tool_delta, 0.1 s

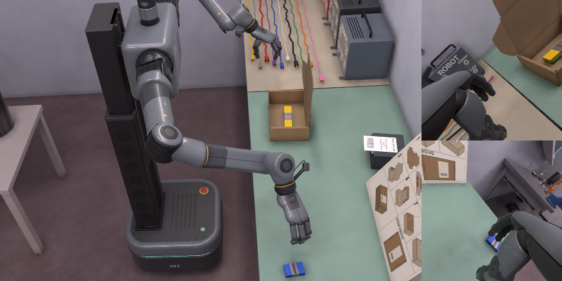R 174 1287 918, -2 100 1, 34 2 -94, 62, tips 17 7 123, 27 86 124, 6 86 124, -16 86 121. L 150 1245 1793, 4 100 -1, -98 5 19, 61, tips 17 -8 123, 27 -85 125, 6 -86 125, -16 -86 121. Base. Camera 2181, -5 69 72, 100 7 0

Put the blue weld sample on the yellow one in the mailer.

R479549501499501512501t500500500i500500500m500500500r500500500 L500500500500500500499t500500500i500500500m500500500r500500500 B500500500
